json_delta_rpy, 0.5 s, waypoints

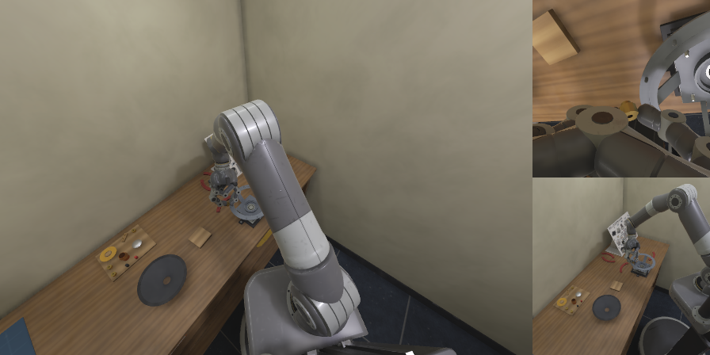R 500 228 158, -40 8 -91, 28 -94 -21, 12, tips 0 -10 163, 30 -49 55, 0 25 177, -30 -50 52. Base. Camera 17 141 865, 64 -13 -75, -20 -98 0

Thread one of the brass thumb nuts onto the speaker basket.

{"arm": {"position": {"x": 15.1, "y": -86.3, "z": -3.3}, "rotation": {"roll": -26.6, "pitch": 0.5, "yaw": -37.6}, "grip": 0.00, "thumb": {"thumb_x": 0.0, "thumb_y": 2.1, "thumb_z": -1.2}, "index": {"index_x": 0.0, "index_y": 38.6, "index_z": -28.2}, "middle": {"middle_x": 0.0, "middle_y": -3.2, "middle_z": -0.8}, "ring": {"ring_x": 0.0, "ring_y": 42.9, "ring_z": -28.6}}, "base": {"forward": 0.3, "left": 0.0, "turn_left": 0.0}}
